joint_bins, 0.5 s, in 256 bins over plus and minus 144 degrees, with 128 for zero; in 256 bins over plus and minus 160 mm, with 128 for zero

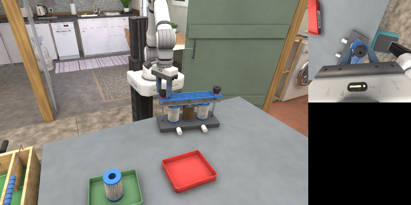R joints 22 20 100 0 60 52, 536 -192 189, -1 0 -100, -96 -28 1, 46. Torso joints 494. Camera 1187 -577 583, -76 40 -51, 46 89 0

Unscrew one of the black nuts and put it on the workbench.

128 128 128 128 128 167 14 128
